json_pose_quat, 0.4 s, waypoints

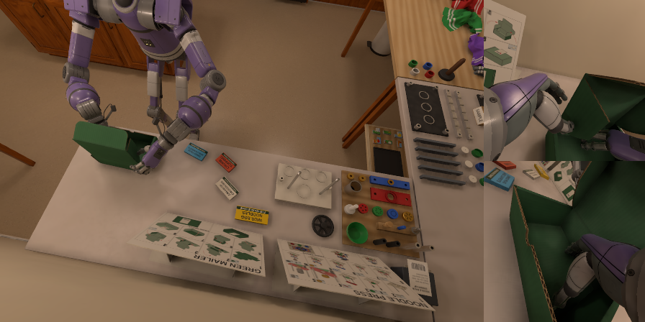R 583 11 834, 3 1 -100, 76 64 3, 96, tips 15 -13 122, 21 106 124, 4 110 125, -13 106 121. L 661 156 959, 4 -81 -58, -100 -4 0, 48, tips 13 -16 124, 21 -79 126, 4 -79 125, -13 -80 122. Base. Camera 987 593 1826, -42 -2 -91, -16 99 5
{"right": {"position": [0.583, 0.011, 0.834], "rotation": [0.010, 0.422, 0.907, 0.010], "gripper": 0.096, "thumb": [0.015, -0.013, 0.122], "index": [0.021, 0.106, 0.124], "middle": [0.004, 0.110, 0.125], "ring": [-0.013, 0.106, 0.121]}, "left": {"position": [0.661, 0.156, 0.959], "rotation": [0.315, 0.641, -0.615, 0.333], "gripper": 0.048, "thumb": [0.013, -0.016, 0.124], "index": [0.021, -0.079, 0.126], "middle": [0.004, -0.079, 0.125], "ring": [-0.013, -0.080, 0.122]}, "base": [0.000, 0.000, 0.000]}

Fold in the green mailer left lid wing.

{"right": {"position": [0.580, 0.007, 0.820], "rotation": [0.004, 0.423, 0.906, 0.002], "gripper": 0.090, "thumb": [0.015, -0.008, 0.123], "middle": [0.004, 0.096, 0.128]}, "left": {"position": [0.664, 0.139, 0.959], "rotation": [0.317, 0.641, -0.615, 0.333], "gripper": 0.052, "thumb": [0.018, -0.011, 0.124], "ring": [-0.013, -0.079, 0.121]}}
